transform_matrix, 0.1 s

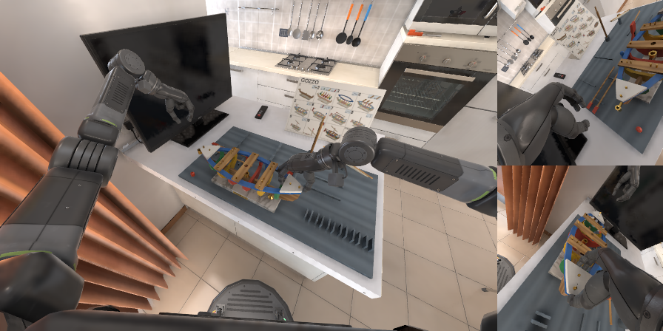R 405 -128 1046, -1 0 -100, 46 89 0, 61, tips 15 9 125, 24 85 126, 6 85 126, -10 43 56, -23 42 51. L 638 288 1134, 0 0 -100, -59 81 0, 25, tips 15 -27 124, 24 -66 125, 6 -67 125, -10 -41 66, -21 -39 60. Base. Head 3 47. Camera 73 4 1486, 68 3 -73, 5 -100 0
right matrix: -0.888 0.460 -0.010 0.405 0.460 0.888 0.001 -0.128 0.009 -0.004 -1.000 1.046; gripper: 0.061; thumb: 0.015 0.009 0.125; index: 0.024 0.085 0.126; middle: 0.006 0.085 0.126; ring: -0.010 0.043 0.056; little: -0.023 0.042 0.051
left matrix: -0.809 -0.588 -0.003 0.638 -0.588 0.809 -0.002 0.288 0.003 0.000 -1.000 1.134; gripper: 0.025; thumb: 0.015 -0.027 0.124; index: 0.024 -0.066 0.125; middle: 0.006 -0.067 0.125; ring: -0.010 -0.041 0.066; little: -0.021 -0.039 0.060
base: 0.000 0.000 0.000
head: 0.050 0.819

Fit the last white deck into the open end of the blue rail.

right matrix: -0.888 0.460 -0.010 0.405 0.460 0.888 0.001 -0.128 0.009 -0.003 -1.000 1.046; gripper: 0.065; thumb: 0.015 0.007 0.125; index: 0.024 0.088 0.126; middle: 0.006 0.088 0.126; little: -0.021 0.041 0.051
head: 0.048 0.818
